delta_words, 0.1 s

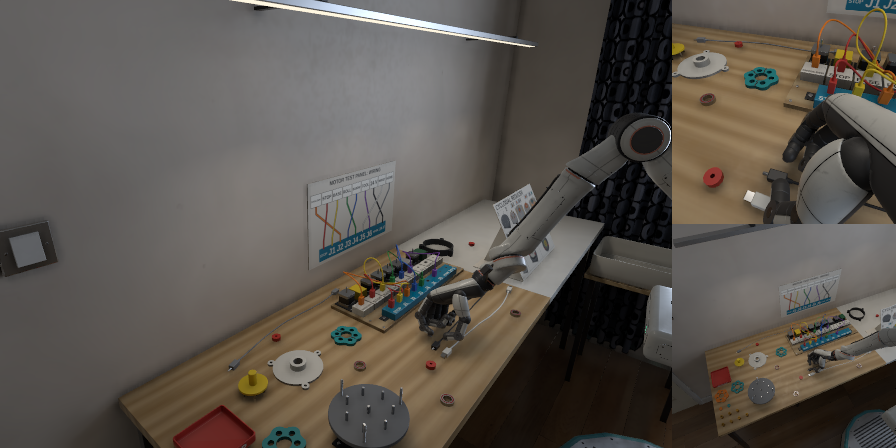R 288 693 950, -26 83 -49, -78 11 61, 12, tips 24 43 154, 25 91 157, 9 62 105, -14 57 94, -30 56 85. Base. Camera 717, 0 35 94, 100 -1 0

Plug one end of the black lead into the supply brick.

R left 3 down 13 near 2 tipaway 0 close 1t500500501i500500500m500500500r500500500l500501499 B500500500
